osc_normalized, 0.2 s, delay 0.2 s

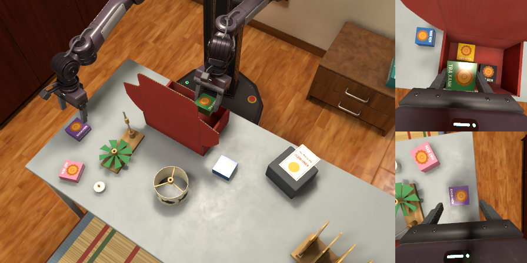R 599 -331 97, 23 -7 -97, -28 -96 0, 88. L 438 97 123, 41 -8 -91, -21 -98 -1, 63. Base. Camera 1135 327 1205, -47 -18 -87, -32 95 -2

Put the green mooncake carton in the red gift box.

[0.000, 0.000, 0.000, 0.000, 0.000, 0.000, -0.61, 0.005, -0.012, -0.204, 0.025, 0.107, -0.012, -0.01, 0.000, 0.000, 0.000]
